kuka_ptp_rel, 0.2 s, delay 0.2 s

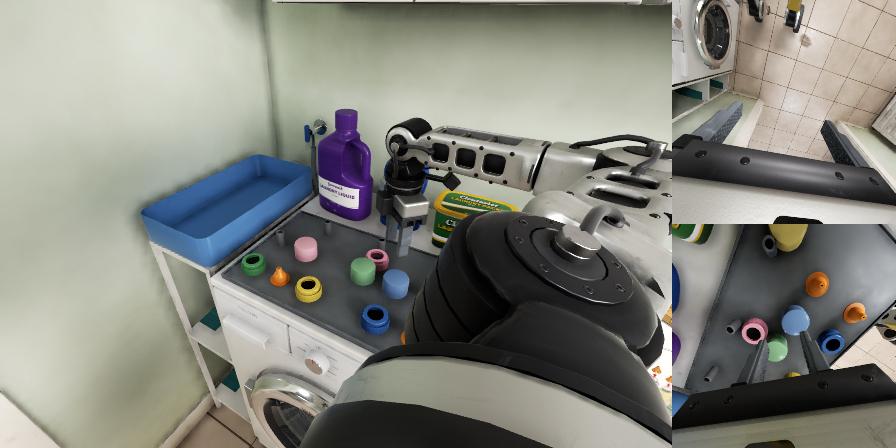R joints 102 117 -105 101 -96 87 122, 205 -592 119, 0 0 -100, -67 74 0, 44. L joints 152 29 -120 90 -39 97 -130, 379 140 451, 0 0 -100, 0 100 0, 110. Torso joints 473. Base. Head -63 34. Camera 80 -79 514, 37 -74 -56, -89 -45 0

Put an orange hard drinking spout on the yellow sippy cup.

R: PTP_REL {A1 -0.91, A2 -8.36, A3 -2.46, A4 -2.22, A5 1.84, A6 -3.35, A7 5.83}
L: PTP_REL {A1 0.01, A2 -0.04, A3 0.03, A4 -0.20, A5 0.03, A6 0.14, A7 -0.08}
SET_torso({t1 -0.9})
